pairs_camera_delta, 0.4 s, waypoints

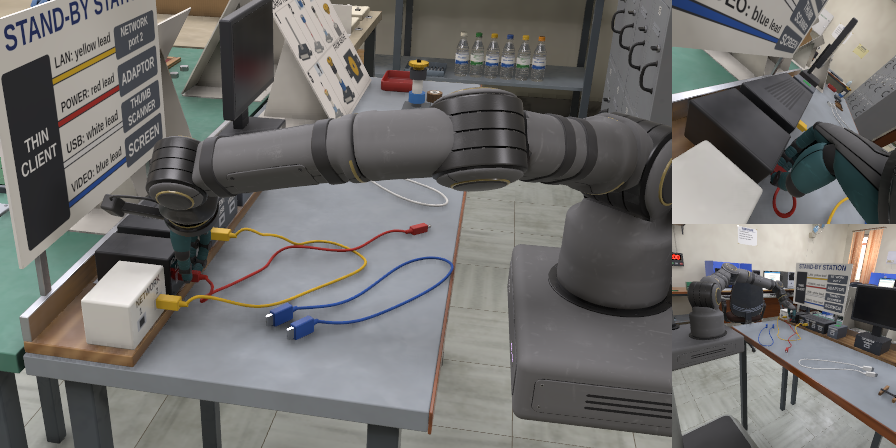R -190 59 1048, -17 87 47, 18 -44 88, 6, tips 9 29 104, 13 48 105, 2 48 106. Base. Camera 552, 2 -90 -43

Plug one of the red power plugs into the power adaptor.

position x=+4 y=+0 z=+1 rotation rx=-0.1 ry=-0.3 rz=+0.2 grip=-6 thumb thumb_x=+7 thumb_y=+22 thumb_z=-9 index index_x=+3 index_y=-16 index_z=-7 middle middle_x=+2 middle_y=-9 middle_z=-5 | base forward=+0 left=+0 turn_left=+0.0
